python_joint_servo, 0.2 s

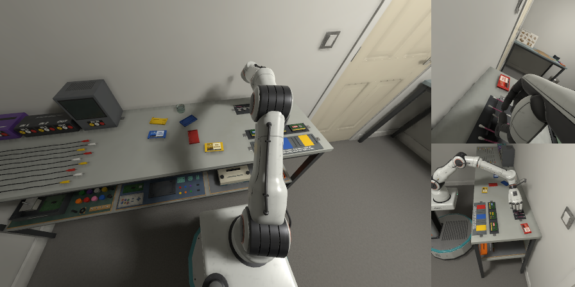R joints 13 45 64 -64 69 82, 788 -307 46, 19 -7 -98, -2 -100 7, 0, tips 24 52 155, 26 81 156, 9 61 101, -14 56 89, -31 57 80. Torso joints 376. Base. Camera 17 143 636, 62 -10 -78, -16 -99 0
arm.servo_j([0.232, 0.784, 1.123, -1.117, 1.208, 1.439])
arm.gripper.move(0.000)
arm.move_thumb(0.024, 0.052, 0.155)
arm.move_index(0.026, 0.081, 0.156)
arm.move_middle(0.009, 0.061, 0.101)
arm.move_ring(-0.014, 0.056, 0.089)
arm.move_little(-0.031, 0.057, 0.080)
torso.move(0.376)
base.move(0.000, 0.000, 0.000)

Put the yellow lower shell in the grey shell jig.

arm.servo_j([0.232, 0.776, 1.112, -1.115, 1.224, 1.417])
arm.move_middle(0.009, 0.061, 0.104)
arm.move_ring(-0.014, 0.057, 0.092)
arm.move_little(-0.031, 0.057, 0.082)
